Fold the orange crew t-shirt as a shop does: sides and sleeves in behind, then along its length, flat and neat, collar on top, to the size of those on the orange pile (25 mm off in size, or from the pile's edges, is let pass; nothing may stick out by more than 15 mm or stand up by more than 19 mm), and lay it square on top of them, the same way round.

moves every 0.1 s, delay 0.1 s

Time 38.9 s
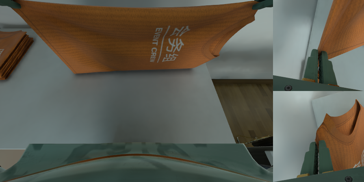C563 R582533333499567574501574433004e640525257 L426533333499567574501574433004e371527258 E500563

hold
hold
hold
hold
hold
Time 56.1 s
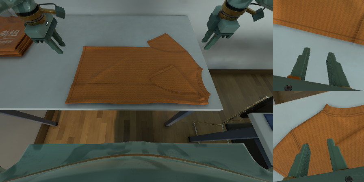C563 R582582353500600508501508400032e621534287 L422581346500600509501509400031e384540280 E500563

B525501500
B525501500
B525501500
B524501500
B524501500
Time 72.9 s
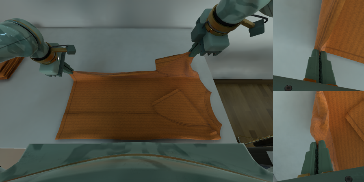C563 R555570327500597526501526403003e622530287 L430596326500597526501526404002e375546264 E500563

hold
hold
hold
R500499499
hold
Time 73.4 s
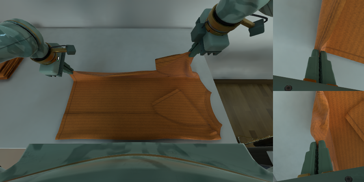C563 R555570327500597526501526403003e622530287 L430596326500596526501526404002e375546264 E500563

hold
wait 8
R500499500 L500500500
R499499501 L499500501 B499499500
R498500502 L498500502 B498499500
R498500503 L498499503 B496498500
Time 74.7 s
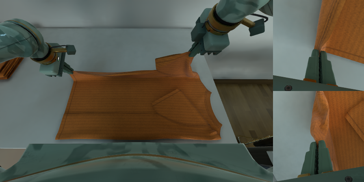C563 R555570327500597525501525403003e622530287 L429596327500597526501526403002e375546264 E500563

R498499504 L498499504 B495498500
R498499505 L498499505 B495497500
R497499506 L497499506 B494496500
R496500507 L496500507 B493496500
R495499507 L496499508 B491496500
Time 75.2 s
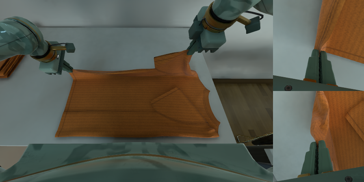C563 R554570330500597525501525403003e620530289 L428596329500597526501526403002e376546265 E500563

R495499508 L495499509 B490495500
R494499509 L495499509 B490494500
R495500511 L494499510 B490494500
R494500512 L493500512 B489494500
R493499512501500500500 L493500512 B487494500
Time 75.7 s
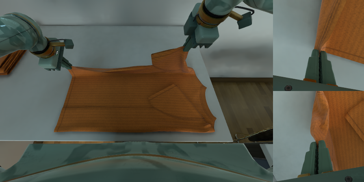C563 R551571335500597525501525403003e616529292 L425596335500597526501526403002e377547266 E500563

R493499512 L493499512 B487493500
R493499512 L493499513 B487492500
R493500513 L493499514 B486492501
R492500514 L493500514 B485492501
R492499514 L492499513 B485492500
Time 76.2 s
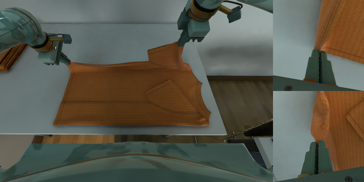C563 R547571342500597526501526403003e611529295 L421596342500597526501526403002e379547269 E500563

R492499514 L492499515 B485492500
R492500515 L492499516 B485492500
R492499515 L491500515 B484492500
R492499515 L491500514 B484492500
R492499515 L491499515 B484491500
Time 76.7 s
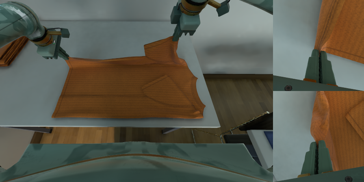C563 R543570350500597526501526403003e605529300 L417596350500597526501526403002e381548272 E500563

R491499515 L492499516 B484491500
R492499515 L493500516 B484491500
R492499515 L492499514 B485492500
R492499515e486503507 L492499514 B485492500
R492500515 L491499515 B485492500
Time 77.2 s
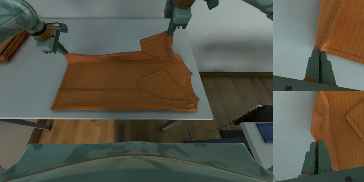C563 R538570358500597526501526403003e597528303 L413596358500597526501526403002e384549277 E500563

R493500513 L492499514 B485492501
R493499513 L493499513 B486492501
R492499513 L493500513 B487492500
R493499513 L493499513 B487493500
R494499512 L494499512 B487494500
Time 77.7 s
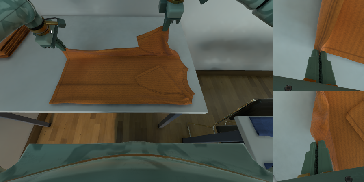C563 R534570365500597526501526403003e590528306 L409596365500597526501526403002e388549281 E500563

R494499510 L493499511 B488494500
R494499510 L494499510 B489494500
R495500510 L495499510 B490494500
R495499509 L495500509 B491495500
R495498508 L496499508 B491495500
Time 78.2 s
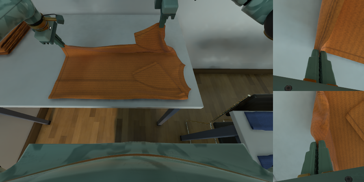C563 R531570371500597526501526403003e584528308 L405596371500596526501526404002e391549285 E500563

R495499507 L496499507 B492496500
R497499506 L497499506 B493496500
R497500505 L497499506 B495497500
R498499504 L497499504 B496497500
R498499503 L498499503 B496498500
